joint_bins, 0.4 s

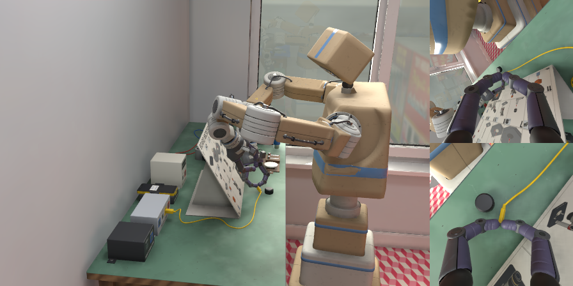R joints 99 9 -114 91 -51 25 130, 329 -37 16, -30 30 -91, 70 72 1, 2, tips 0 -11 129, 0 7 130. L joints 117 48 -107 108 -58 52 43, 308 174 192, -38 -56 -73, 37 63 -68, 0, tips 0 9 145, 0 -5 146. Torso joints 400. Base. Camera 27 1638 785, 26 -91 -33, -96 -28 1

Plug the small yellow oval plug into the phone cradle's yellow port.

138 131 139 143 131 126 117 0 128 130 127 128 124 126 127 148 147 149 137 115 174 37 128 135 129 128 119 129 128 128 128 128
